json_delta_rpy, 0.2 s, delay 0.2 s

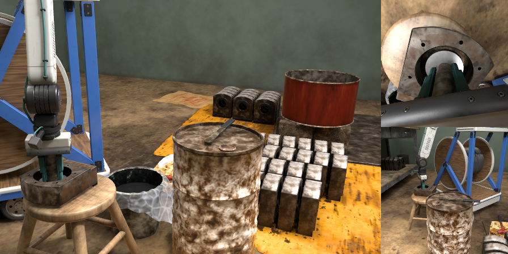R 111 -628 335, 0 0 -100, -98 20 0, 30. Camera 68 -1653 807, 39 86 -32, 91 -41 2

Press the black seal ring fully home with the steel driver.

{"arm": {"position": {"x": 0.1, "y": 0.3, "z": 0.4}, "grip": 0.18}}
